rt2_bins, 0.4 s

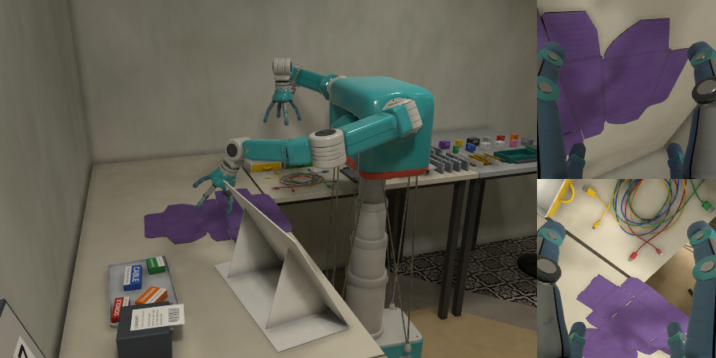R 283 -308 1102, 0 0 -100, 0 100 0, 126, tips 0 -73 123, 72 0 123, 0 72 123, -72 0 123. L 625 152 956, 41 -32 -86, 64 76 2, 126, tips 0 73 123, 73 0 123, 0 -73 123, -73 0 123. Base. Camera 721 1592 1538, -18 -92 -34, -98 20 -1

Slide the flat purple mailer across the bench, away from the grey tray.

0 128 128 128 128 128 128 0 128 128 128 128 128 128 128 128 128 128 128 128 117 136 119 133 141 124 0 128 128 128 128 128 128 128 128 128 128 128 128 128 128 128
